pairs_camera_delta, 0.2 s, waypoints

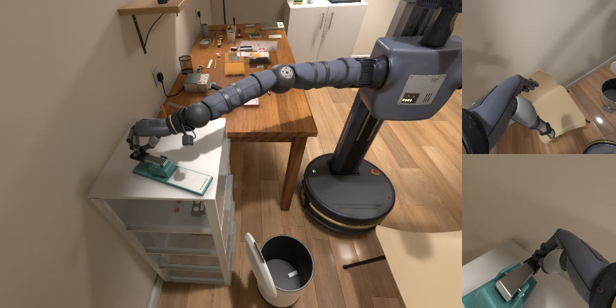R -287 -5 677, -55 67 49, -82 -33 -46, 0, tips 13 47 121, 21 48 125, 4 50 124, -13 47 122, -27 76 109. L 610 -113 493, 5 70 71, 6 -71 70, 96, tips 15 12 123, 21 -106 124, 4 -106 125, -13 -107 122, -28 -104 102. Camera 1416, -5 -70 -71

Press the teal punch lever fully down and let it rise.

R: position x=+0 y=+3 z=+8 rotation rx=+0.5 ry=+0.5 rz=-0.1 thumb thumb_x=+2 thumb_y=+0 thumb_z=+0 index index_x=-1 index_y=-6 index_z=-2 middle middle_x=+1 middle_y=-2 middle_z=+0 ring ring_x=+0 ring_y=+0 ring_z=+0 little little_x=+0 little_y=+0 little_z=+0 | L: position x=-5 y=+2 z=+0 rotation rx=+0.1 ry=+0.2 rz=-0.2
